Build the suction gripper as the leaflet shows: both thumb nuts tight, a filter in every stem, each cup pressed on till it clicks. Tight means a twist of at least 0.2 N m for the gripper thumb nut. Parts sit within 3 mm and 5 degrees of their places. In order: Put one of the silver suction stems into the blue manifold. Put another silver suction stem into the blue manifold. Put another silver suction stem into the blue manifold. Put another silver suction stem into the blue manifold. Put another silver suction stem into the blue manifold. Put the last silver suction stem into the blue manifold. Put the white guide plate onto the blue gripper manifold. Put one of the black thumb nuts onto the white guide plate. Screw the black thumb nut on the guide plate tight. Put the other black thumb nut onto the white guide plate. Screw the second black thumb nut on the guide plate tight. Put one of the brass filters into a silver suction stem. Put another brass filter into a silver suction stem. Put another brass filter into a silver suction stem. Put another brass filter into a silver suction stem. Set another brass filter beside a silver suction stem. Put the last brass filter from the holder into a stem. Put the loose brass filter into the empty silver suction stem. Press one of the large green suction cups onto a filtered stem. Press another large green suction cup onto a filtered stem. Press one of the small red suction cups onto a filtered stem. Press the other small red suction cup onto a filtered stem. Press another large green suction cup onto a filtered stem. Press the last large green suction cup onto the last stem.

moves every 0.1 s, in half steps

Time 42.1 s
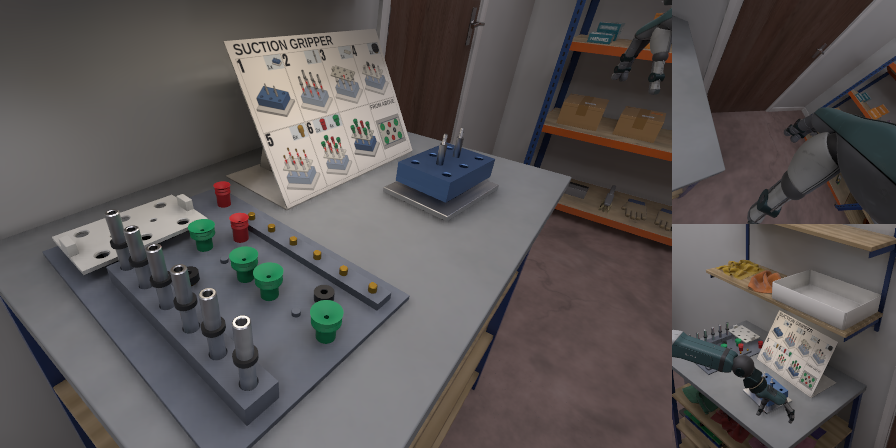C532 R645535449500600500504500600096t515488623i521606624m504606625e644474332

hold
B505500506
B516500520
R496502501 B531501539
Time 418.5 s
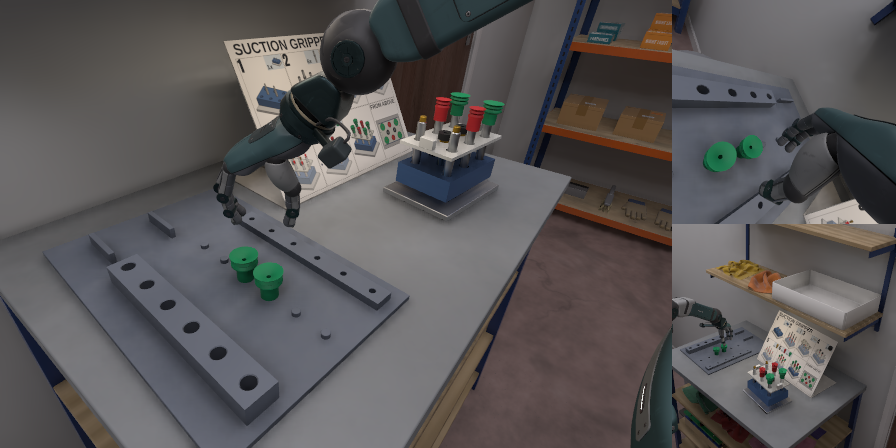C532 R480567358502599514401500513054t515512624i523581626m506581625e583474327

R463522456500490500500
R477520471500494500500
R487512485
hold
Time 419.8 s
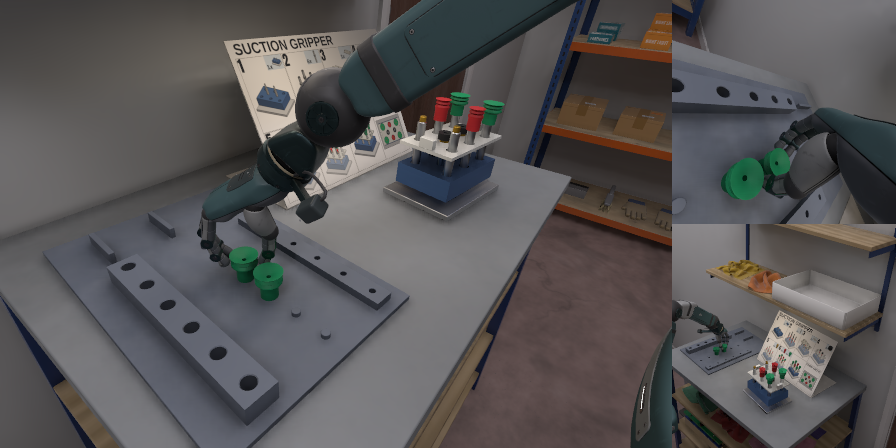C532 R474579352501599514400500508035t515520624i524570626m506571625e575479327

Rt500504500i500494500m500495500
Rt500504500i500494500m500495500
Rt500501500i500494500m500495500
Rt500505499i499497499m500498499
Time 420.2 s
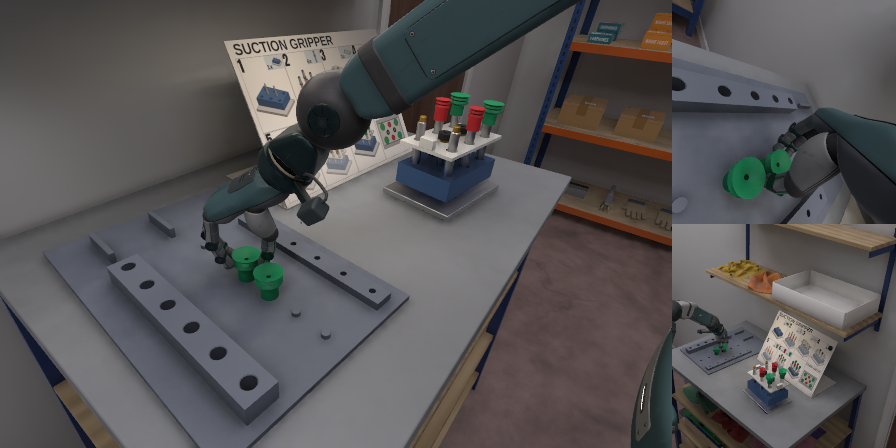C532 R474579352501599514400500508030t515521625i524565626m506567626e574479327

Rt501516496i499493497m500494497
Rt502526492i498490496m499491495
Rt503527492i498488496m499489495
Ri498487496m499488495
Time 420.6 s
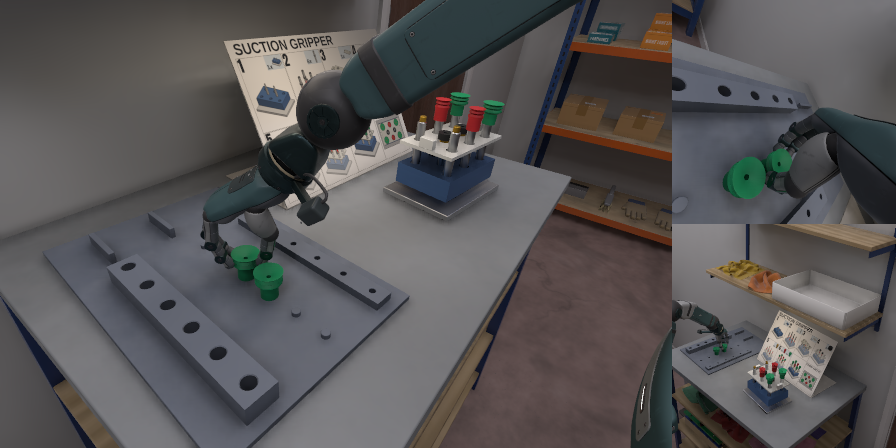C532 R474579352501599514400500508026t515524624i524565625m506567625e574479327

R500492500
R501484502t502525492m500488496
R505474505
R513470511500502500500
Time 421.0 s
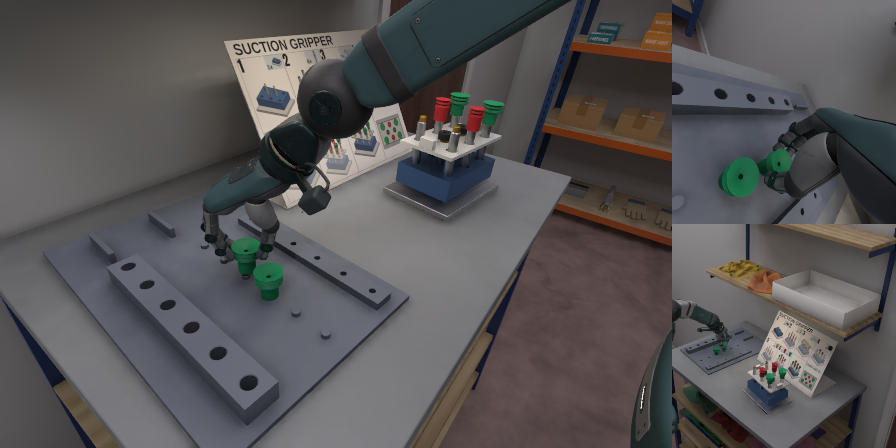C532 R475576352501599514400500508026t515524624i524565625m506567625e576478326

R529466523500506500500
R545466535500510500500
R563466549500512500500
R576466558500516500500
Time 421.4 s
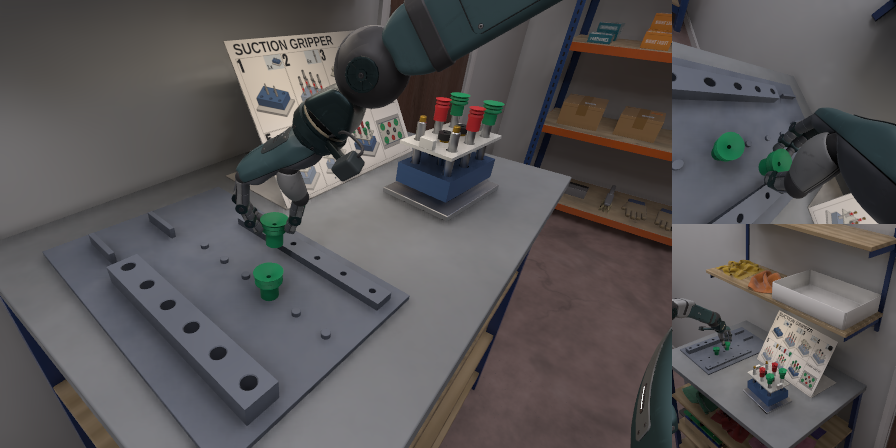C532 R485569360502599514401499515026t515525624i524565625m506567625e584474327

R582464564500518500500
R583464566499518498500
R583462566499520498500
R583460566499520498500
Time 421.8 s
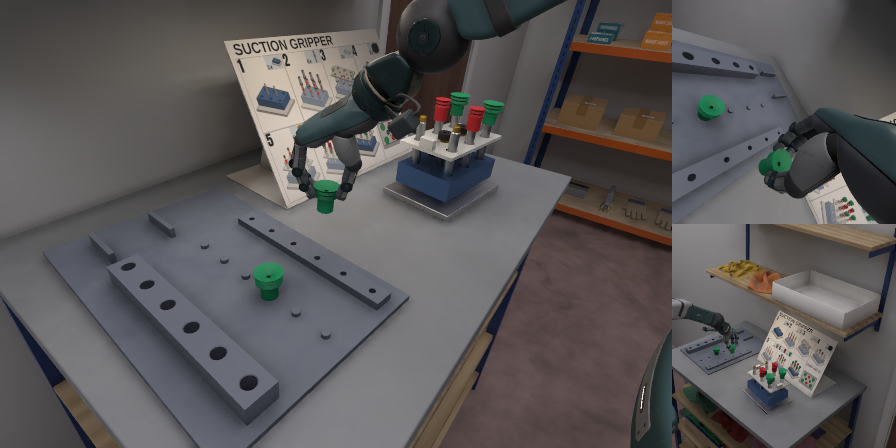C532 R502561372503599513404500529026t515525624i524565625m506567625e597469326

R583460568500520500500
R583460568502520499500
R583458568499522498500
R584458570499522498500
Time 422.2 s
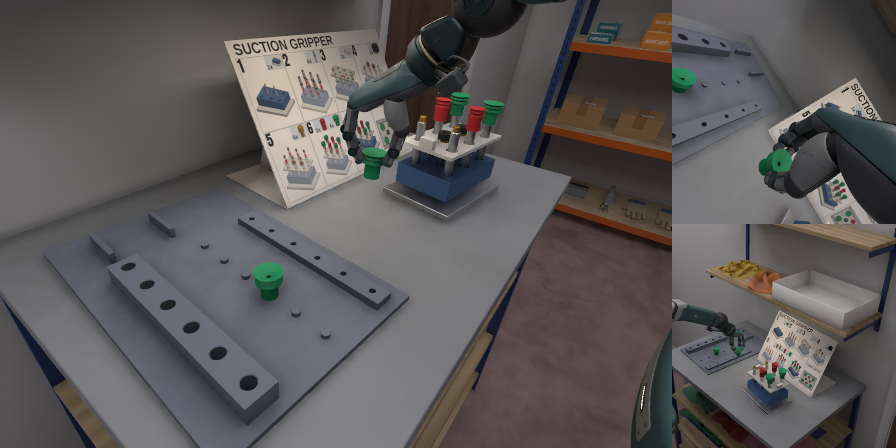C532 R518553385505599512410500543026t515525624i524565625m506567625e608466323

R586460570499524498500
R586460570499524498500
R586462570502524499500
R586464570502524499500
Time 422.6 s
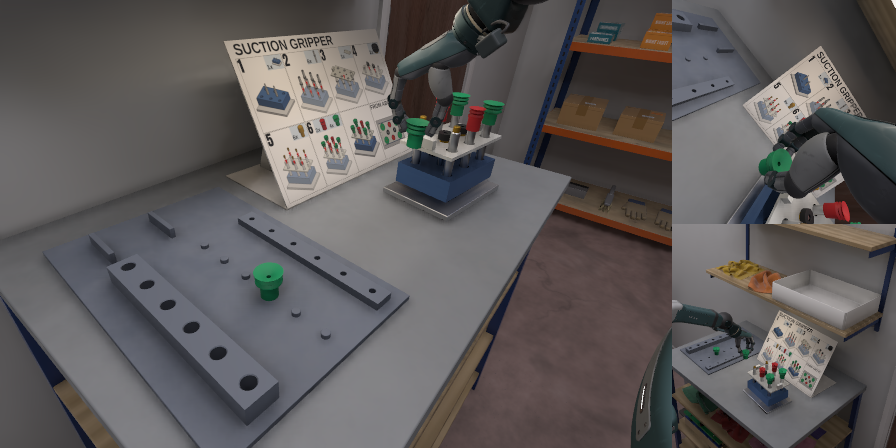C532 R535545398507599511418499558026t515525624i524565625m506567625e615465319

R585468566501524498500
R578470563499522498500
R564476553499518498500
R551482542502514499500
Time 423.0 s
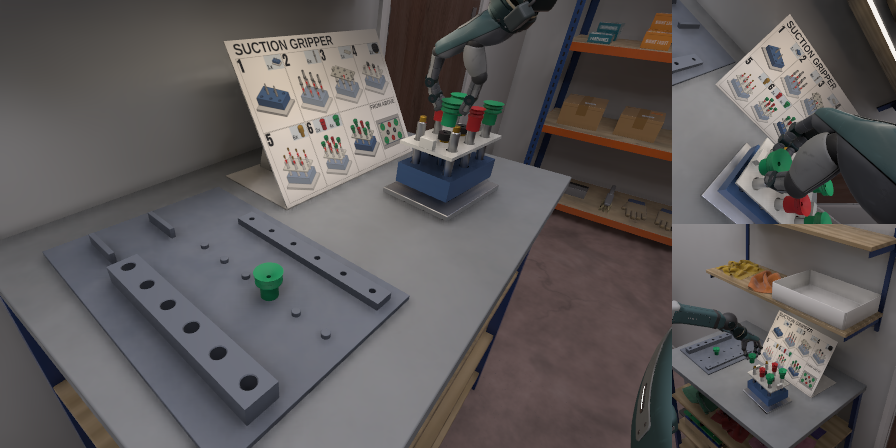C532 R548540408509599510427500568026t515525624i524565625m506567625e618465317

R537490529502510499500
R526496520
R514498513499504498500
hold
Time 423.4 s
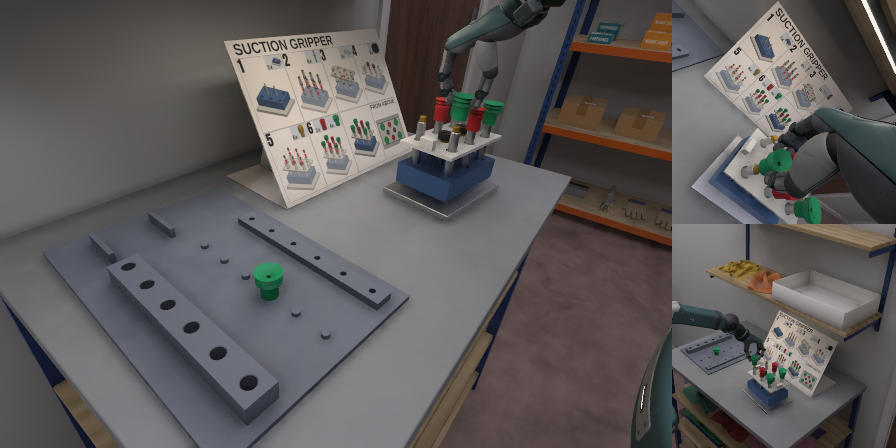C532 R553538412510599509430500572026t515525624i524565625m506567625e618465317

hold
hold
R500510500495502497500
R498520501491502496500
R496524501
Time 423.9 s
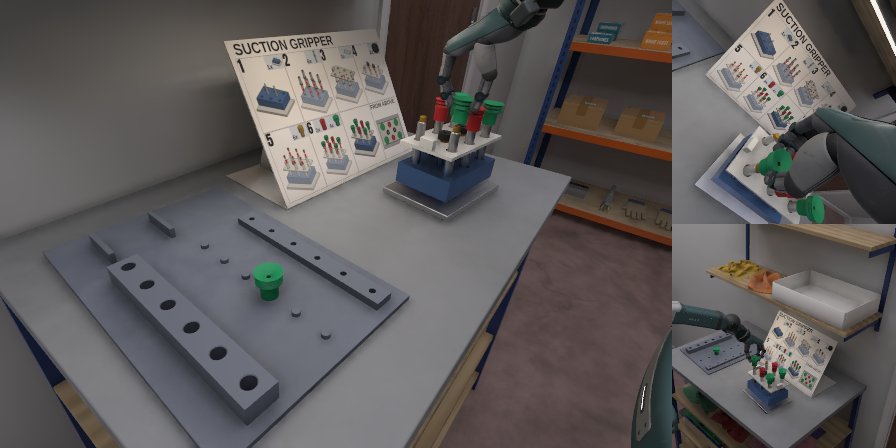C532 R553540412511599506431503572026t515525624i524565625m506567625e617465319

R498524501
R500522500
R500520500
R500518500
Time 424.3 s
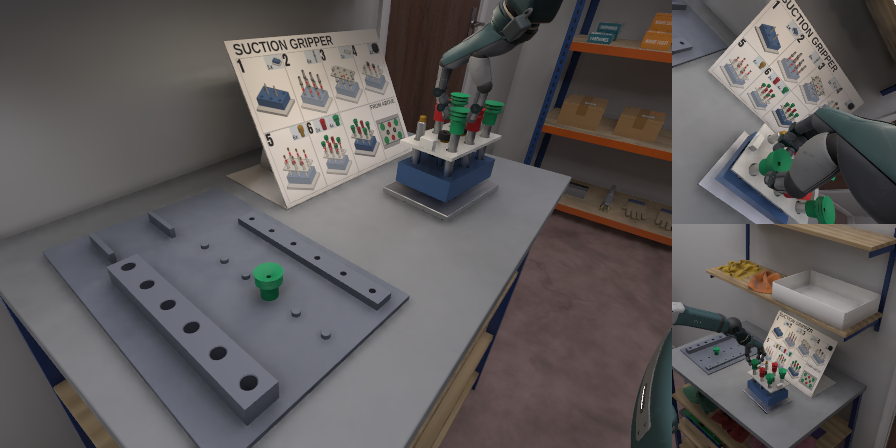C532 R553545412512599505431504572026t515525624i524565625m506567625e616465321

R502518499
R500520500
hold
R499504498
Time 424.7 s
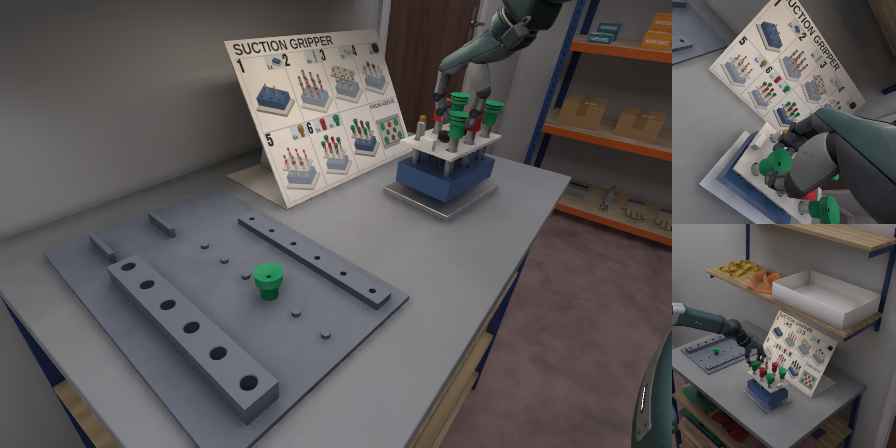C532 R553546412512599506431504572026t515525624i524564625m506567625e616465321

R501494498
R502494499
R502494499
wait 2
R500500500
hold
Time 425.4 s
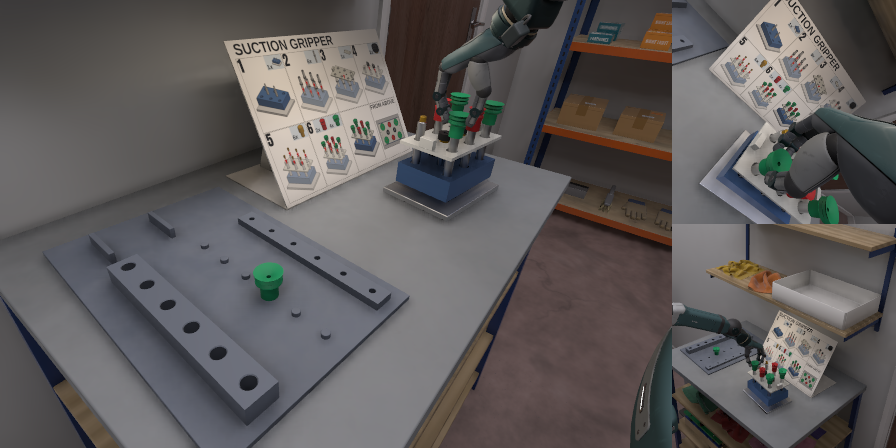C532 R553546412512599506431504572026t515525624i524565625m506567625e616465321

hold
hold
R502498499t502515497i498492498m500492497
R502496499t500503500i500499500m500498500
R500494500t500498500i500502500m500502500
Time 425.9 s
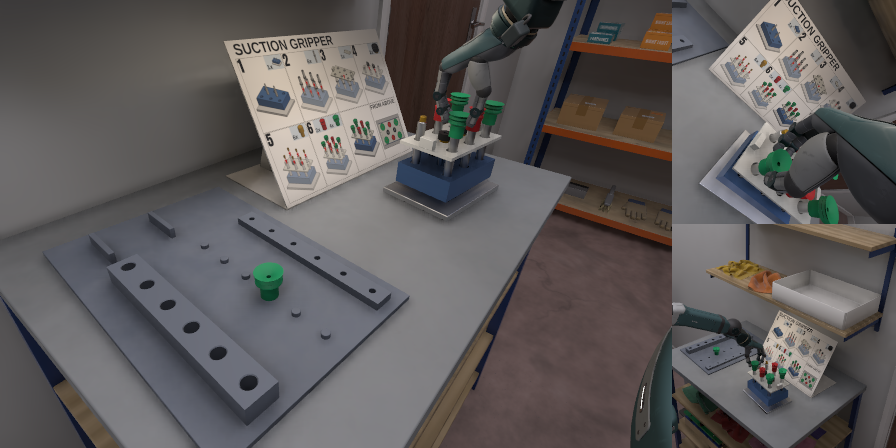C532 R553546412512599505431504572029t515523624i524566626m506568626e616465321

Rt500497500i500504500m500504500
Rt500493499i500510499m500508499
Rt500486500i500515500m500514500
Rt500491500i500512500m500510500
